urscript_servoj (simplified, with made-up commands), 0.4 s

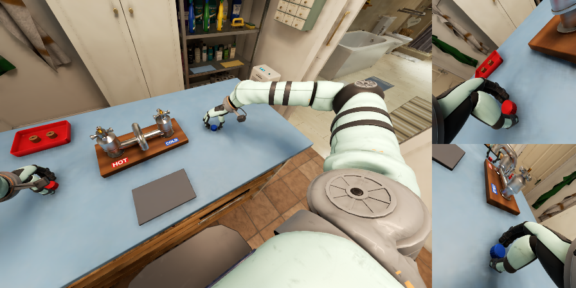R joints 67 82 -71 102 116 -44 -14, 516 -283 16, 0 0 -100, 62 78 0, 34, tips 13 16 105, 20 63 105, 5 63 105. L joints 95 79 -105 119 60 -60 107, 515 277 14, 0 0 -100, -99 -12 0, 34, tips 13 -16 105, 20 -63 105, 5 -64 105. Torso joints 213. Base. Camera 148 -41 467, 49 -36 -79, -49 -87 8
right: servoj([1.1742, 1.4382, -1.2392, 1.7858, 2.0259, -0.7690, -0.2437])
right: rq_move(146)
right: set_thumb([0.013, 0.016, 0.105])
right: set_index([0.020, 0.063, 0.105])
right: set_middle([0.005, 0.063, 0.105])
left: servoj([1.6619, 1.3801, -1.8387, 2.0779, 1.0549, -1.0521, 1.8620])
left: rq_move(146)
left: set_thumb([0.013, -0.016, 0.105])
left: set_index([0.020, -0.063, 0.105])
left: set_middle([0.005, -0.064, 0.105])
set_torso([0.213])
set_base([0.000, 0.000, 0.0000])

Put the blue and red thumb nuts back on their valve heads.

right: servoj([1.1746, 1.4379, -1.2390, 1.7854, 2.0251, -0.7698, -0.2430])
right: rq_move(165)
right: set_thumb([0.013, 0.020, 0.105])
right: set_index([0.020, 0.059, 0.105])
right: set_middle([0.005, 0.059, 0.105])
left: servoj([1.6633, 1.3795, -1.8384, 2.0749, 1.0605, -1.0510, 1.8567])
left: rq_move(164)
left: set_thumb([0.013, -0.021, 0.105])
left: set_index([0.020, -0.059, 0.105])
left: set_middle([0.005, -0.060, 0.105])
set_base([0.000, 0.000, 0.0002])
